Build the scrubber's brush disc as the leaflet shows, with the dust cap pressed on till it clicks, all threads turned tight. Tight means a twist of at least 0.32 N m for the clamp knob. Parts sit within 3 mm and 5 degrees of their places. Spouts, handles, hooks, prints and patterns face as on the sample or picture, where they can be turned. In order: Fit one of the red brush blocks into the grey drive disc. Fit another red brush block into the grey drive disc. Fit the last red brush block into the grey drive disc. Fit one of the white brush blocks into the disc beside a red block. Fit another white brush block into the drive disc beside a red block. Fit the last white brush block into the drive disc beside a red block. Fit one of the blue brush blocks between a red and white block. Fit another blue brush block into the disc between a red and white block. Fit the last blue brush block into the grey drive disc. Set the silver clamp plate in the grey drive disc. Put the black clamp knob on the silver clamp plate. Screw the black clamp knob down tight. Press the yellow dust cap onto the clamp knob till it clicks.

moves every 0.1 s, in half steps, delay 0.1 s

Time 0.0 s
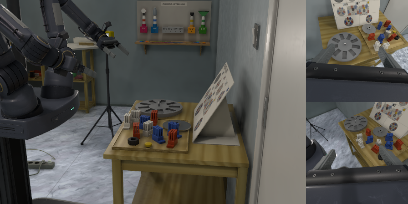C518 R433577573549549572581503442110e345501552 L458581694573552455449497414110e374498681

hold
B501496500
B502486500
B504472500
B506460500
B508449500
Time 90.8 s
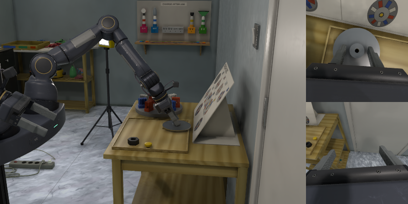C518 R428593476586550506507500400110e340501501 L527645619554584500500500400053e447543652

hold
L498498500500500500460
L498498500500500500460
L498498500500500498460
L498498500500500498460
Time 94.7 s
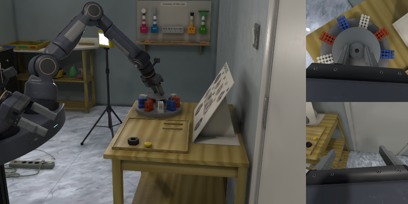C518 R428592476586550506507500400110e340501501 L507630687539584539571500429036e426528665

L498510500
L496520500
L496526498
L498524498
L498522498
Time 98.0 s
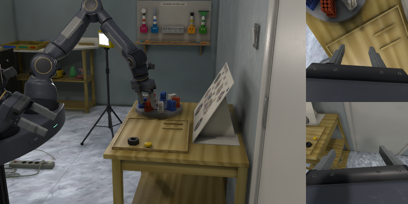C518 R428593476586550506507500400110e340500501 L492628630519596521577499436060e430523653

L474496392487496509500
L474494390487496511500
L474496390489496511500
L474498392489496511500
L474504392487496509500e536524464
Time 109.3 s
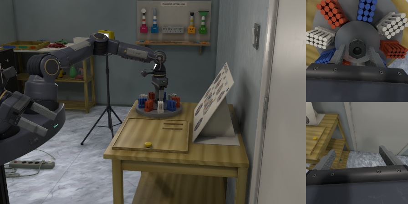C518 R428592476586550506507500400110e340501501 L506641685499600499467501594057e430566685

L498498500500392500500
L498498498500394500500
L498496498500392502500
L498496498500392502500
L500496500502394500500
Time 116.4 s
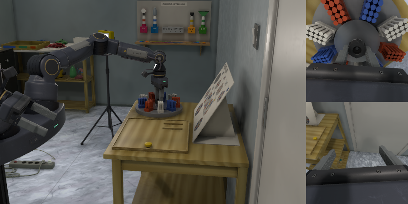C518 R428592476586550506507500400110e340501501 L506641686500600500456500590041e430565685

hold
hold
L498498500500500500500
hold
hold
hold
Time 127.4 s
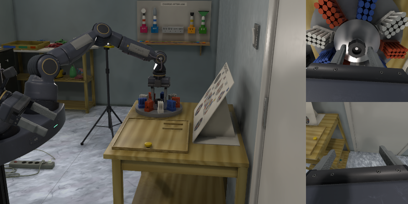C518 R428592476586550506507500400110e340501501 L506641685500600499598500482053e434553676

L498498498500500500490
L498498498500500500490
L498498498500500500490
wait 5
L498498498500544500500
L498498498500590498500
L498498498500610498500
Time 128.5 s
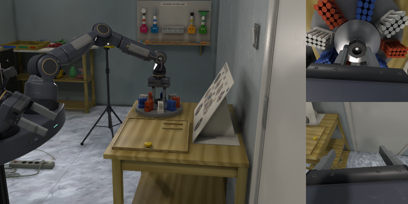C518 R428592476586550506507500400110e340501501 L506641685499600499596500471041e434553677

L498498498500608498500
L500500498498606498500
L500500498498606498500
L500500498498608498500
L500500498498608498500
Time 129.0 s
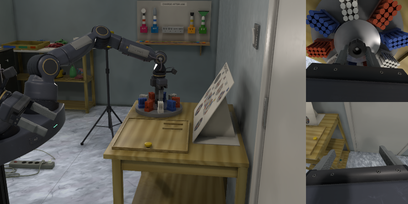C518 R428592476586550506507500400110e340501501 L506641686499600500537500407041e433557679

L500500498496610498500
L500500498496610498500
L500502496496608498500
L498502496496608498500
L498502496494608499500
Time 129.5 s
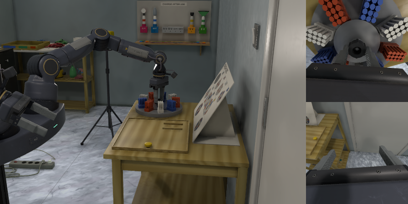C518 R428592476586550506507500400110e340501501 L506641686499600501434500425041e432560682

L498502496494608499500
L498502496496606500500
L498502496496606500500
L498502496496610500500
L498504496496602500500
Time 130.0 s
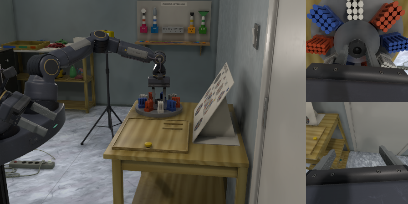C518 R428592476586550506507500400110e340501501 L506641686500600500401500514041e430563684

L498504496498562502500
L498504496498524502500
hold
hold
L498504496498506502516
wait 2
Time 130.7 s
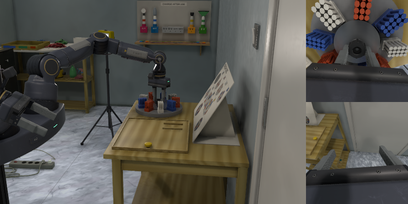C518 R428592476586550506507500400110e340501501 L506641686500600500418500557041e430565684

hold
hold
L496498500
hold
hold
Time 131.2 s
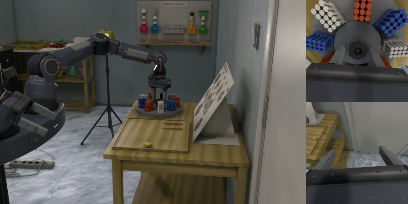C518 R428592476586550506507500400110e340501501 L506642685499600499419500559057e431565684

hold
hold
hold
L497474492
L497452477
L494448449
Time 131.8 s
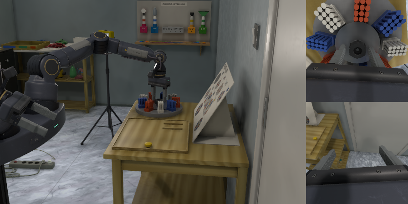C518 R428592476586550506507500400110e340501501 L506639684499600499419500559057e430564684

L491456420500500500491
L489470400
L488486394
L486494390
L488496390
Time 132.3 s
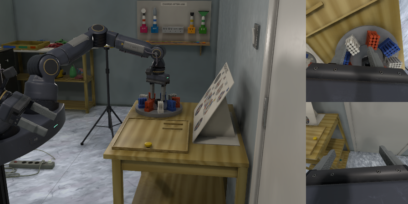C518 R428592476586550506507500400110e340501501 L504631661499600500419500559048e430555681

L486500388
L488500390
L488498392500500498500
L488498390
L486500390
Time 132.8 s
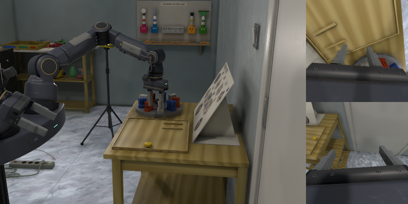C518 R428592476586550506507500400110e340501501 L501631631500600500419500559048e437551673

L488500392
L488500392
L488500392
L488498388
L488498390e541516436
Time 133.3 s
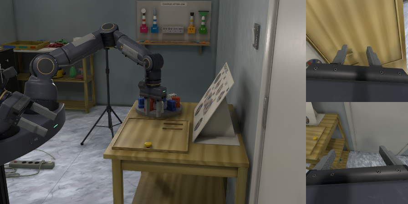C518 R428592476586550506507500400110e340501501 L498632604500600500419500559048e447551660

L488502396
L487506398
L490512408
L491520420
L493530441
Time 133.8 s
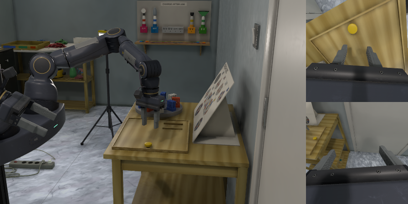C518 R428593476586550506507500400110e340501501 L496634574500600500419500559048e457555642

L495534459
L497532477
L497526490
L498514498
L500504502
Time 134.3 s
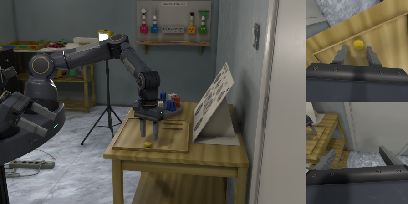C518 R428593476586550506507500400110e340501501 L495642566500600500419500559048e461561633

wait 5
L498498502
hold
hold
L496514504
L494528503502500500500
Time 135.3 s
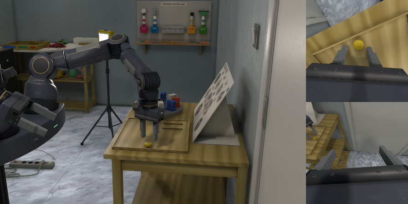C518 R428593476586550506507500400110e340501501 L495642566500600500419500559048e461561633

L494532503
L494524501
L496514502
hold
hold
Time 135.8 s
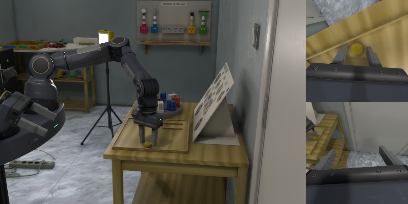C518 R428593476586550506507500400110e340501501 L494649567500600500419500559048e462564633

L498498502500500500460
L498498502500500500460
L498498502500500500460
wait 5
L500498500500500500460
L498498500500500500471
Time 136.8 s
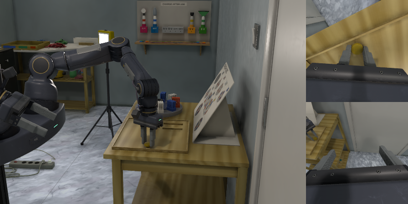C518 R428593476586550506507500400110e340501501 L494649567500600501419500559028e462564633

hold
hold
L500498502
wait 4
L499476510
L501454524
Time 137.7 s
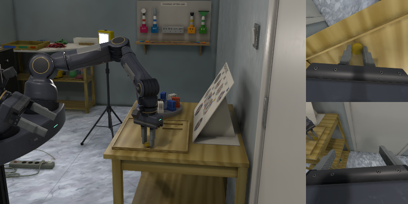C518 R428593476586550506507500400110e340501501 L494649567500600501419499559026e462564633

L504446553
L507452577
L507464597
L510474608e465482577
L510482606e463490574
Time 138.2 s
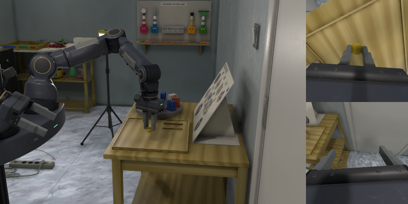C518 R428593476586550506507500400110e340501501 L496637583500600501419500559026e456555646

L510484610500500500500
L508484608
L510484610
L510486606
L510486610
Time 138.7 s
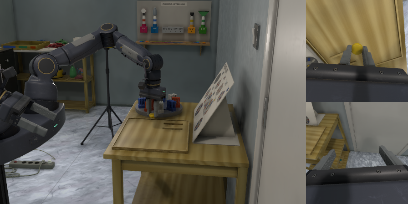C518 R428592476586550506507500400110e340500501 L498633612500600500419500559026e445552664

L510484612
L510484608
L510484610
L510484610
L508486608
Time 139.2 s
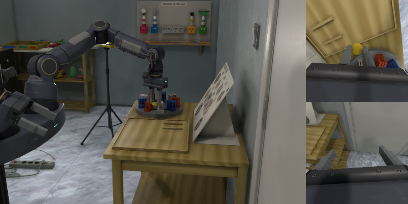C518 R428592476586550506507500400110e340500501 L502629642500600500419500559026e434550675

L510486608
L508488606
L509490602
L508500591
L507512579
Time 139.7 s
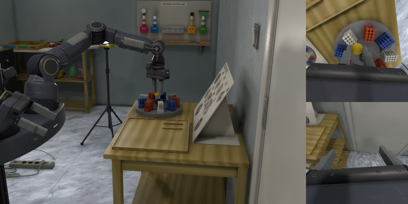C518 R428592476586550506507500400110e340500501 L505626670500600500419500559026e428552681

L505524563
L501532544
L499532524
L499526508
L500512502
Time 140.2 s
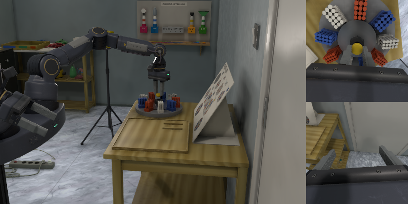C518 R428592476586550506507500400110e340500501 L506632685500600500419500559026e429559683

hold
L498498498
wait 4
L498496498
hold
hold
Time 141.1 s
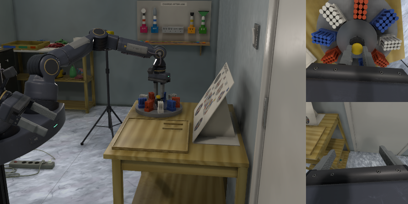C518 R428592476586550506507500400110e340500501 L506635686500600500419500559026e430560683

hold
L498504498498500500500
L498508500
L498510500
L498510500
L498512500
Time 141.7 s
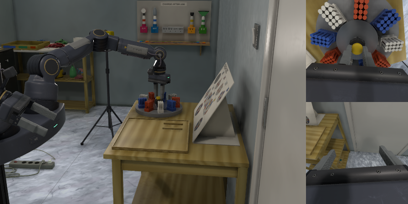C518 R428592476586550506507500400110e340500501 L506637685500600499419500559026e430561684

L498512498
L498512498
L496518498
L496524498
L496528498498500502500
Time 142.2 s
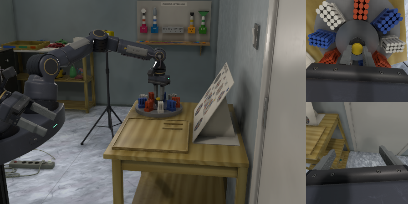C518 R428592476586550506507500400110e340500501 L506638686500600500419500559026e430562684

hold
hold
L496534498
L496540498
L496544498
L496546498
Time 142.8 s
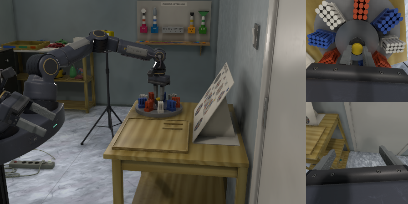C518 R427592476586550506507501400110e340500501 L506638686500600500419500559026e430562683

hold
hold
L496536498
L496526498
L496518498
L498508498
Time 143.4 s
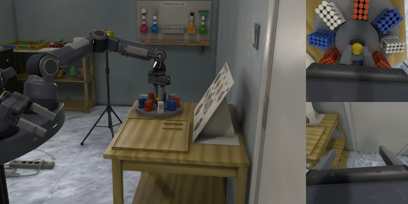C518 R428593476586550506507501400110e340500501 L506638686500600500419500559026e430562683

L498502498
L498496498
hold
hold
L498494498500500500540
L498494498500500500540
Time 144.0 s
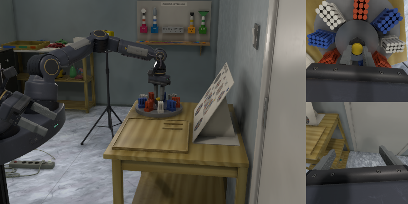C518 R428592476586550506507500400110e340501501 L506638686499600499419500559026e430562683

L498494498500500500540
L496496498500500500538
hold
hold
L498496500
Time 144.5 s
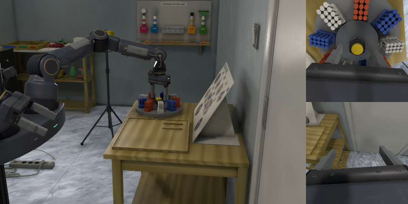C518 R428592476586550506507500400110e340500501 L506638685499600500419499559069e430562683

L498480500
L498460500500500498500
L494442497505500489500
L489430495510500479500e448444514
L477426489513500473500
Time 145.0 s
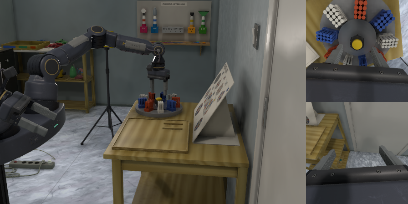C518 R428592476586550506507500400110e340500501 L506629685505600502419502559069e428557684

L464432482515500472500
L455448475515500474500
L451464472513500477500
L453476475510500481500
L458482477508502483500
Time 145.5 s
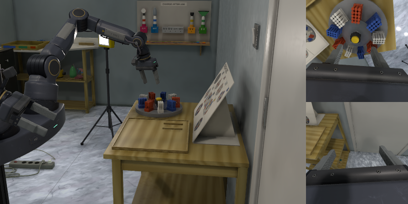C518 R428592476586550506507500400110e340501501 L495614680528595515421514560069e407536684

L466488482506502487500
L474490485505500491500
hold
L494498497500500498500
hold
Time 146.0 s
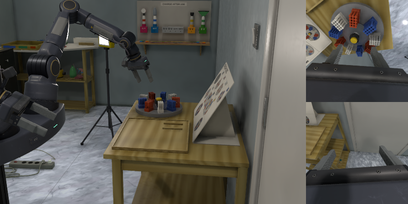C518 R428592476586550506507500400110e340501501 L489612676537591520423518561069e398526680

L498498500
hold
hold
hold
hold
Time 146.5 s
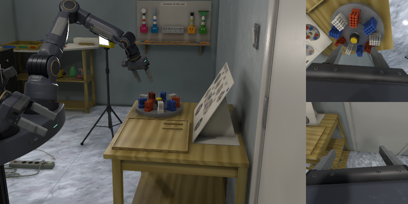C518 R428592476586550506507500400110e340501501 L489612676537591519423518561069e398526680

hold
hold
hold
hold
hold
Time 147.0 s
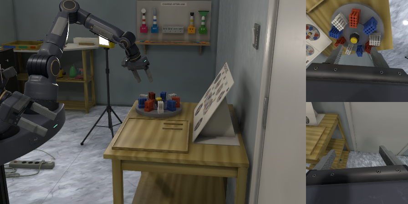C518 R428592476586550506507500400110e340501501 L489612676537591519423518561069e398526680

done
